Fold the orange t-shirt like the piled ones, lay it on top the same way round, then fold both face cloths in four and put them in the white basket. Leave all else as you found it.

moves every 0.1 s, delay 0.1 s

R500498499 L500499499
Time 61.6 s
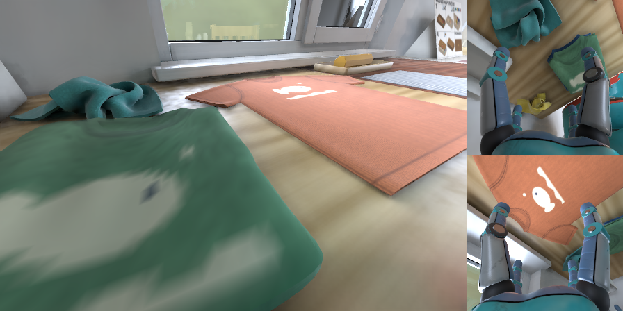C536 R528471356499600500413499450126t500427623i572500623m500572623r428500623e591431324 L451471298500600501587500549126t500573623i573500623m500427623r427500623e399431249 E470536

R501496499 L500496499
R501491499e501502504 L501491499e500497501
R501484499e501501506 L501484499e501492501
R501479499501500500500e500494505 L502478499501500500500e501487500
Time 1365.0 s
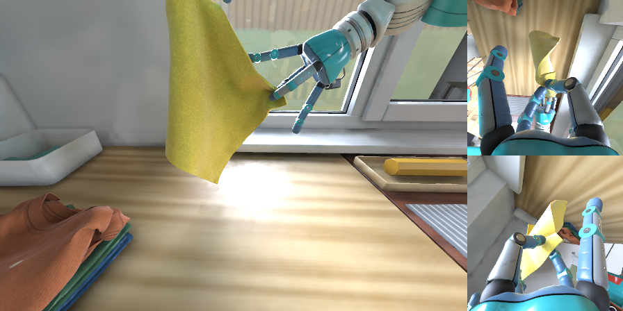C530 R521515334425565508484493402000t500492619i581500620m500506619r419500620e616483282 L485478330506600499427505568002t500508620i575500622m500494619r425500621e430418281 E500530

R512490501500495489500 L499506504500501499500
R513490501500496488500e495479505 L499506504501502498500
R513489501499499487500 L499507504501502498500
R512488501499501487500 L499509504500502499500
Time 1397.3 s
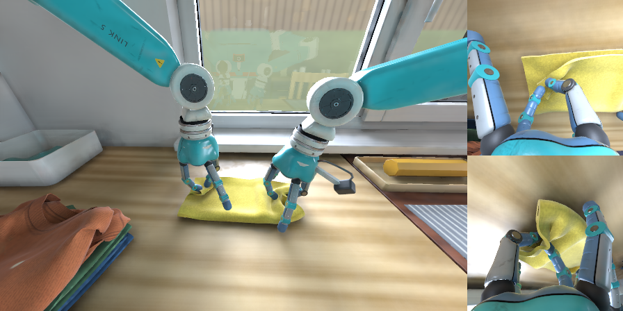C530 R524566320474596503404474509004t500485621i575500622m500503618r424500622e600488291 L483563327501600500579499561005t500509623i596500609m500491623r404500608e432465300 E500530

L498499503500508500500
L497499504500510500500
L497499505500512500500
L498499506500513500500
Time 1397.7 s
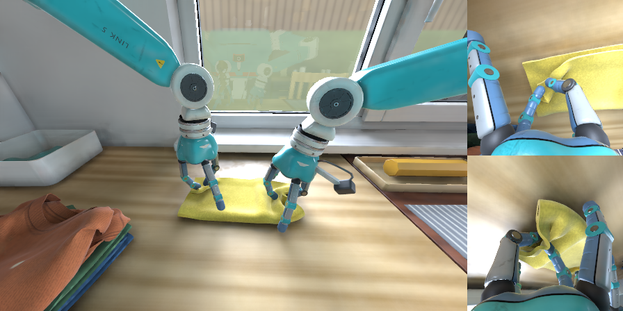C530 R524566320474596503404474509004t500485621i575500622m500503618r424500622e600488291 L482563328500600500587500550006t500509623i596500609m500490624r404500608e431466300 E500530

L498499507500513500500m500500499
L499499507500514500500
L499499506500514500500
L499499506500514500500
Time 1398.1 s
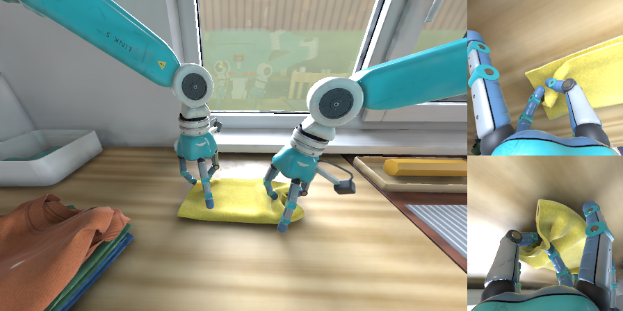C530 R524566320474596503404474509004t500485621i575500622m500503618r424500622e600488291 L481563332500600500595500531006t500510623i596500609m500491623r404500608e431468300 E500530

L499498506500515500500m500500501
L499498506500514500500
L499499505501512500500
L500499504501510500500
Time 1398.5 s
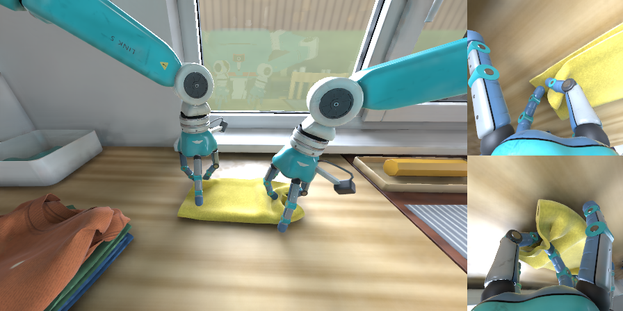C530 R524566320474596503404474509004t500485621i575500622m500503618r424500622e600488291 L481563334500600500599500510006t500510623i596500609m500490624r404500608e430470300 E500530

L500499504500507500500
L500499502500505500500
hold
L500498500500501500500
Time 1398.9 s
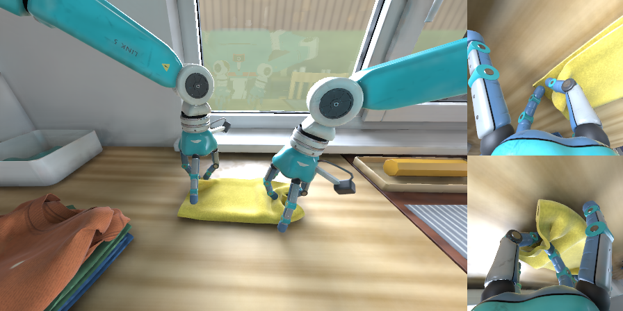C530 R524566320474596503404474509004t500485621i575500622m500503618r424500622e600488291 L481563336500600500600500500006t500510623i596500609m500491624r404500608e431472300 E500530

hold
hold
L500496499500497500500
L500492499500494500500t500502500m500498500
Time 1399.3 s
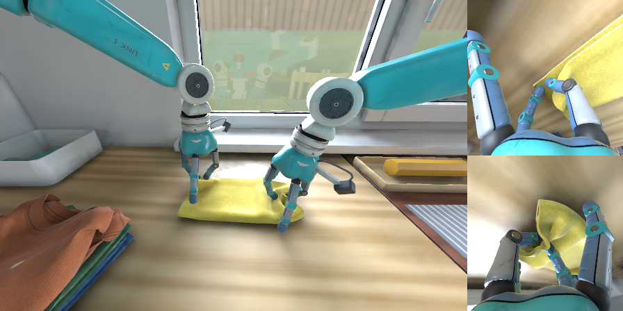C530 R524566320474596503404474509004t500485621i575500622m500503618r424500622e600488291 L481563336500600500600500500006t500510623i596500609m500491624r404500608e431472300 E500530

L499488499500491500500
L499485499500488500500t500503500m500497500
L499484499500485500500m500497500
L499485499500483500500t500503500m500497500
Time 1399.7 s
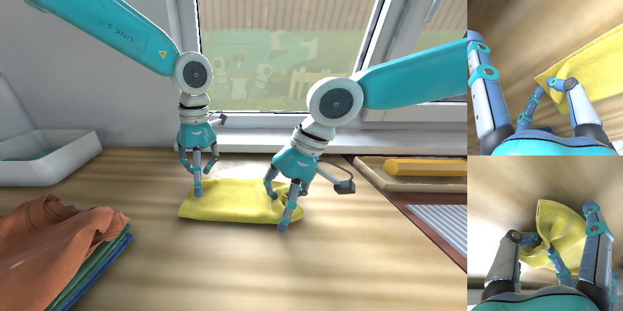C530 R524566320474596503404474509004t500485621i575500622m500503618r424500622e600488291 L481558336500600500599500515011t500512623i596500609m500488623r404500608e430468300 E500530

L499490498500482500500
L500495498500483500500t500502500m500498500
L501497498500483500500
L501497498500483500500t500502500m500498500
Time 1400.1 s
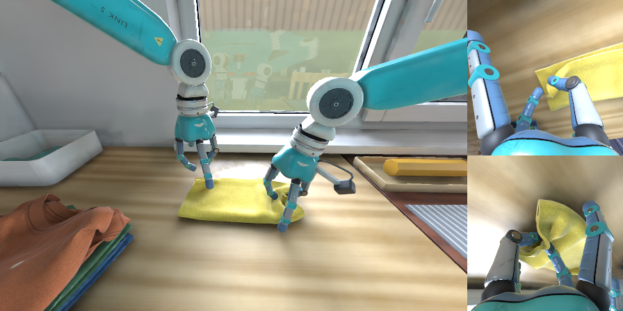C530 R524566320474596503404474509004t500485621i575500622m500503618r424500622e600488291 L480555335500600500591500541016t500515623i596500609m500486623r404500608e429465300 E500530

L501497497500483500500t500501500
L501498497500482500500t500502500m500498500e504494500
L501498498500482500500t500501500
L501497498500483500500t500502500m500498500
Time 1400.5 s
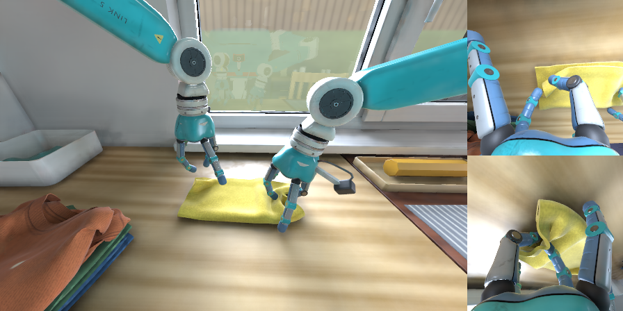C530 R524566320474596503404474509004t500485621i575500622m500503618r424500622e600488291 L481554335500600500577500564019t500517623i596500609m500484623r404500608e430463300 E500530

L500498497500483500500t500501500
L501498497501483501500t500502500m500498500
L501498498501483501500t500501500
L501497498500482500500t500502500m500498500
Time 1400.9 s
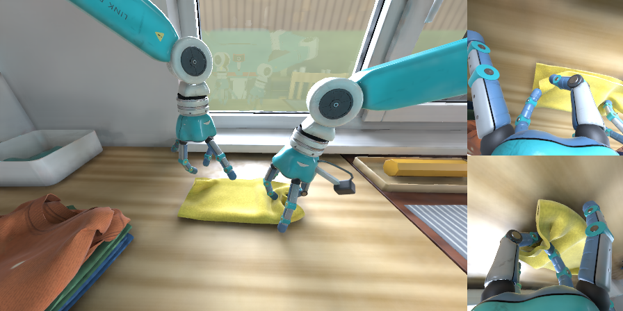C530 R524566320474596503404474509004t500485621i575500622m500503618r424500622e600488291 L482554334500600500558500581023t500518623i596500609m500482623r404500608e431461300 E500530

L501498498500482500500t500501500
L501498497500483500500t500502500m500498500
L502498497500483500500t500501500
L501498498500483500500t500502500m500498500
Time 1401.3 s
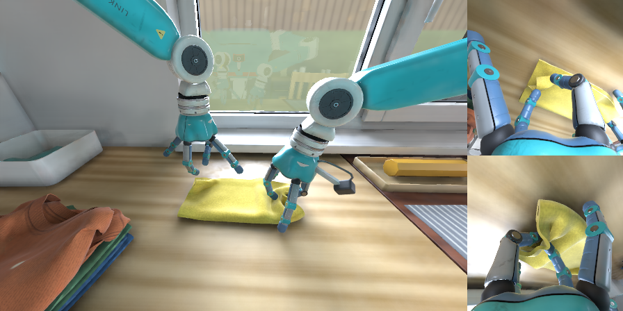C530 R524566320474596503404474509004t500485621i575500622m500503618r424500622e600488291 L482554333500600500535500594027t500520623i596500609m500480623r404500608e432460300 E500530

L501499498500483500500t500501500
L501499498500483500500t500501500
L501499498500482500500m500499500
L501498498500482500500
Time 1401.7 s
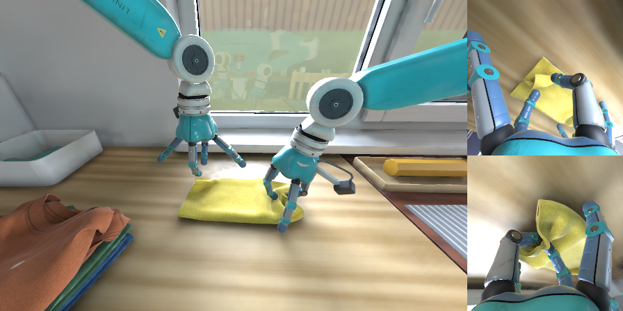C530 R524566320474596503404474509004t500485621i575500622m500503618r424500622e600488291 L482554332500600500509500600029t500521623i596500609m500479623r404500608e433458299 E500530

L501499498499483500500
L501499498499483499500
L501500499499483499500
L501500499499483500500
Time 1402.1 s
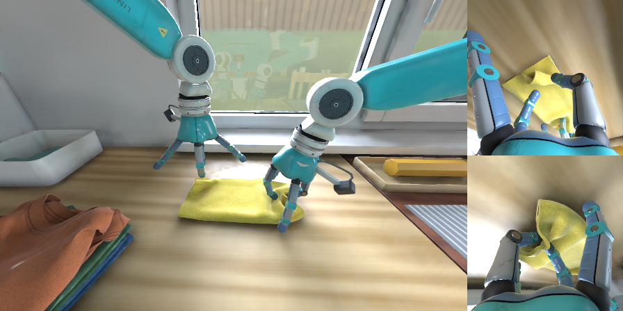C530 R524566320474596503404474509004t500485621i575500622m500503618r424500622e600488291 L483554332501600498483502598030t500521623i596500609m500478623r404500608e434458299 E500530

L501501498499483500500
L501501498499483499500
L501501499499483499500
L501502499499483500500t500501500m500499500
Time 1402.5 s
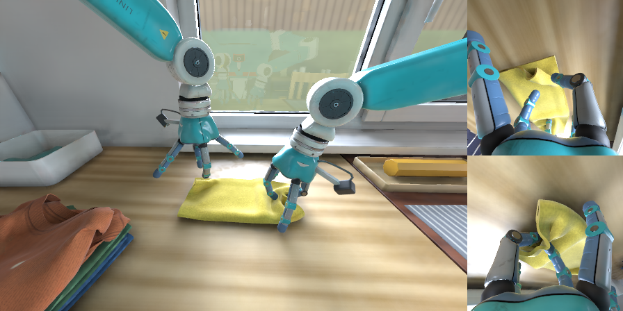C530 R524566320474596503404474509004t500485621i575500622m500503618r424500622e600488291 L483555331503600497458504591030t500521623i596500609m500478623r404500608e435458299 E500530

L501502498499482500500
L501502499499483499500e504498499
L500502499499485499500
L501501499499487500500
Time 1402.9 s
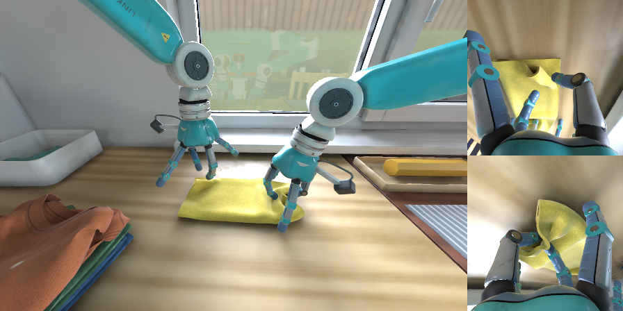C530 R524566320474596503404474509004t500485621i575500622m500503618r424500622e600488291 L484556331504600496436506577032t500522623i596500608m500478623r404500608e437457299 E500530

L500500499499490500500
L500500499499493500500
L500500499500496500500
hold
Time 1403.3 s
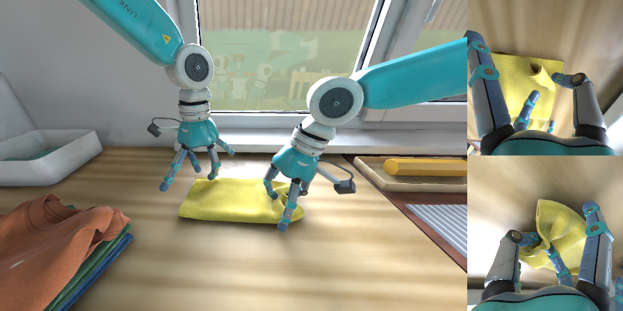C530 R524565320474596503404474509004t500485621i575500622m500503618r424500622e600488291 L484557331505600495426507567032t500522623i596500608m500477623r404500608e438457299 E500530

hold
hold
L499497498500498498500t500501500
L497495496499496497500m500499500
L494493494499493495500t500501500
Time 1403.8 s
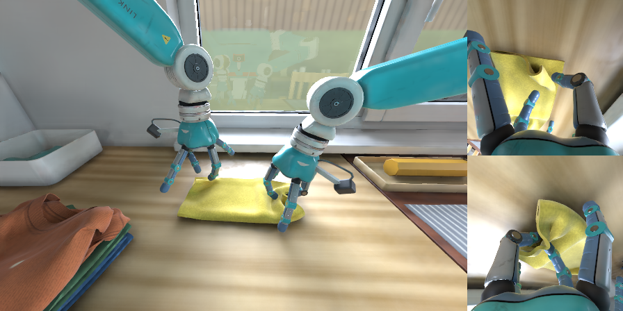C530 R524566320474596503404474509004t500485621i575500622m500503618r424500622e600488291 L484557331506600495425508566032t500523623i596500609m500477623r404500608e437457299 E500530

L494493492500491494500t500502500m500498500
L492493491500490493500
L492494490499488491500t500502500m500497500
L493496491499487491500
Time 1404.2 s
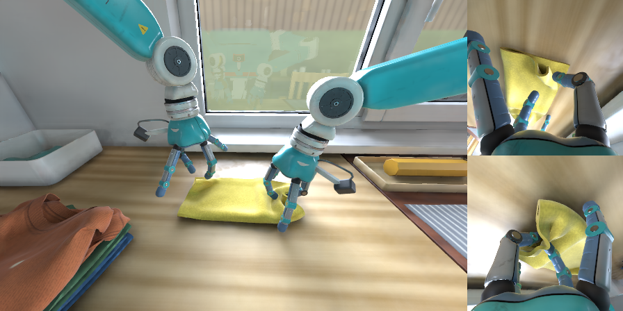C530 R524566320474596503404474509004t500485621i575500622m500503618r424500622e600488291 L481554328515599496419515556036t500525623i596500608m500476623r404500608e430453299 E500530

L494497493499488491500t500502500
L496497496498489491500
L496499497497489490500t500502500m500499500
L498501498496489490500t500501500
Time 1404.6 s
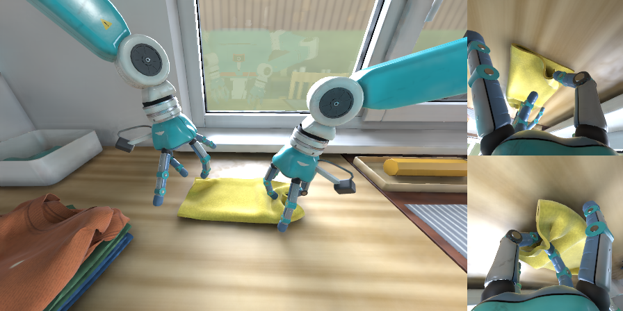C530 R524565320474596503404474509004t500485621i575500622m500503618r424500622e600488291 L479553325529596498413527540040t500527623i596500608m500474624r404500608e421451298 E500530

L499503499496490489500t500501500m500498500
L499506499495491489500
L498507499495491489500t500501500
L498507499496491490500
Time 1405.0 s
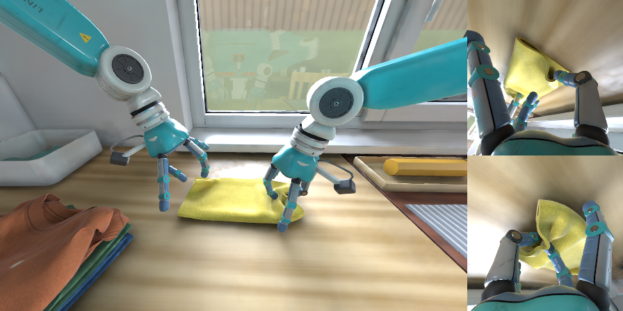C530 R524565320474596503404474509004t500485621i575500622m500503618r424500622e600488291 L479555325544590497413544524042t500528623i596500608m500472624r404500608e411458297 E500530

L499507499496493492500
L500506499497495494500
L500504500498496495500
hold
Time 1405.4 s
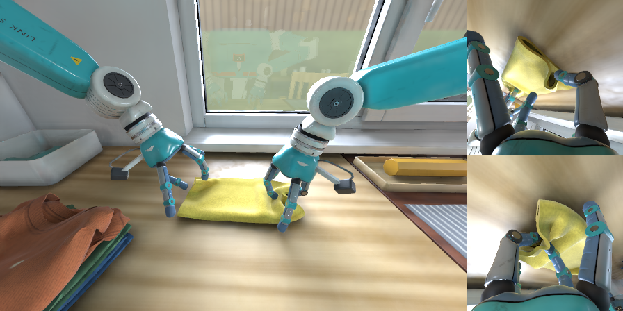C530 R524566320474596503404474509004t500485621i575500622m500503618r424500622e600488291 L479558325555583497418555512044t500528623i596500608m500472624r404500608e404466296 E500530

L500500499500499499500
R500499499 L500499499
hold
hold
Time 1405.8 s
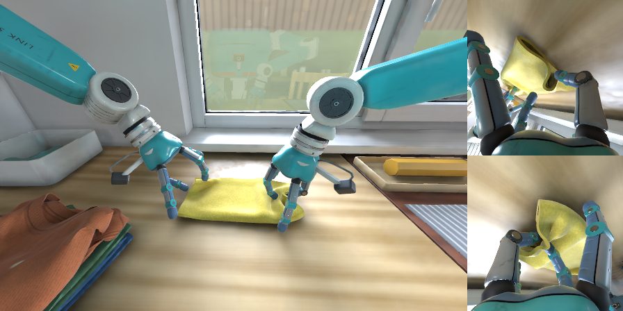C530 R524565320474596503404474509004t500485621i575500622m500503618r424500622e600488291 L478559325558582498419557510044t500528623i596500608m500472624r404500608e402468295 E500530

L502499499
L504499499
L505499499
L506499500
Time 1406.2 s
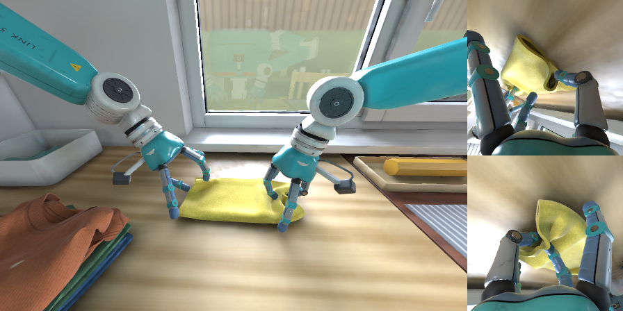C530 R524565320474596503404474509004t500485621i575500622m500503618r424500622e600488291 L480559325558582498419557510044t500528623i596500608m500472624r404500608e403468296 E500530

L507499500
L508499501
L509499501
L509499502
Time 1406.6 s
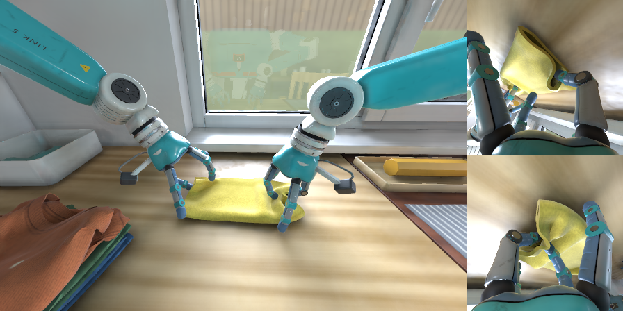C530 R524565320474596503404474509004t500485621i575500622m500503618r424500622e600488291 L483559325557582498419557510044t500528623i596500608m500472624r404500608e406468296 E500530

L507498504
L506498505
L504499506
L502499507
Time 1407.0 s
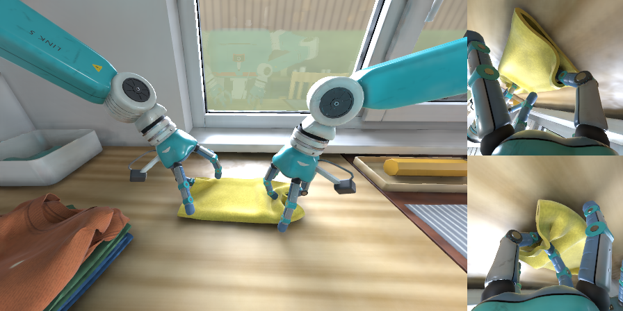C530 R524565320474596503404474509004t500485621i575500622m500503618r424500622e600488291 L486559327558582498419557510044t500528623i596500608m500472624r404500608e409469297 E500530

L501498508
L501498508
L500498508
L500498508
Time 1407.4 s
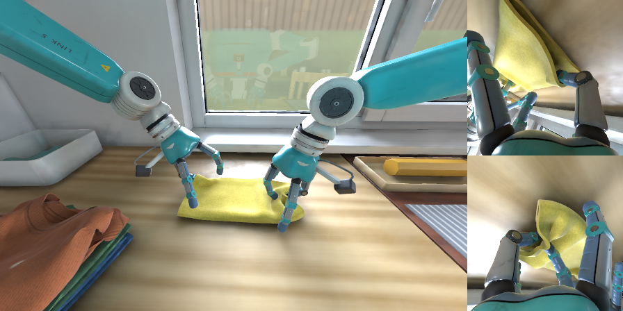C530 R524565320474596503404474509004t500485621i575500622m500503618r424500622e600488291 L486559331558582498419557510044t500528623i596500608m500472624r404500608e410471298 E500530

L500497509
L499497508
L498498508
L498498508
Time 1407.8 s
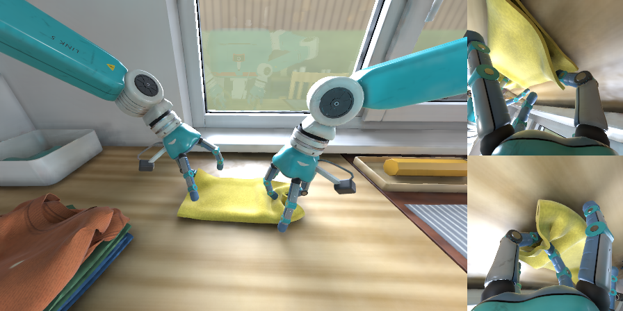C530 R524565320474596503404474509004t500485621i575500622m500503618r424500622e600488291 L486558335558582498419557510044t500528623i596500608m500472624r404500608e411472298 E500530

L499498508
L499498508
L498498508
L498497509
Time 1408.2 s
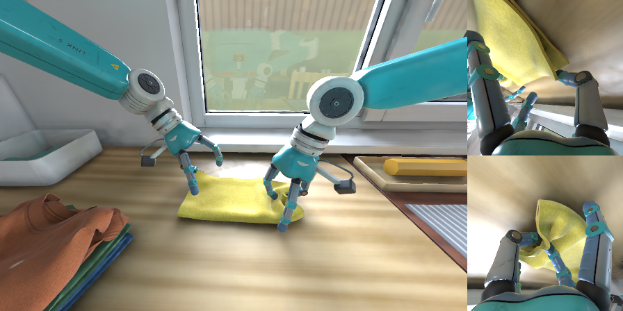C530 R524565320474596503404474509004t500485621i575500622m500503618r424500622e600488291 L485558339558582498419557510044t500528623i596500608m500472624r404500608e411474298 E500530

L498498509
L498498508
L497497505
L497497503
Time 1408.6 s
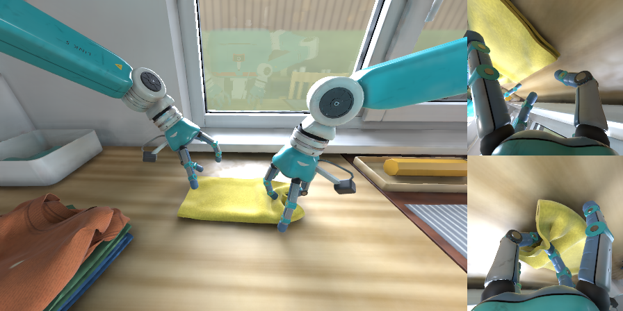C530 R524565320474596503404474509004t500485621i575500622m500503618r424500622e600488291 L484557343558582498419558510044t500528623i596500608m500472624r404500608e412476298 E500530

L496496502
L496494502
L495492502
L495491501
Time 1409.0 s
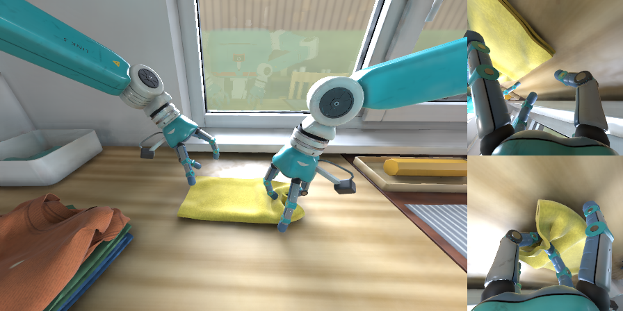C530 R524565320474596503404474509004t500485621i575500622m500503618r424500622e600488291 L483556344558582498419558510044t500528623i596500608m500472624r404500608e412475298 E500530

L495491500
L496491500
L496493500
L497494499
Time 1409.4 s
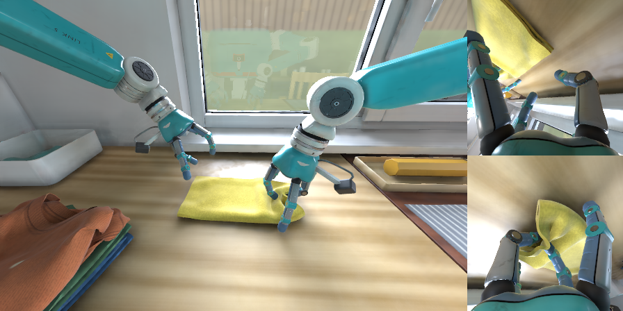C530 R524565320474596503404474509004t500485621i575500622m500503618r424500622e600488291 L481553344558582498419557510044t500528623i596500608m500472624r404500608e410473298 E500530

hold
hold
L500499500
hold
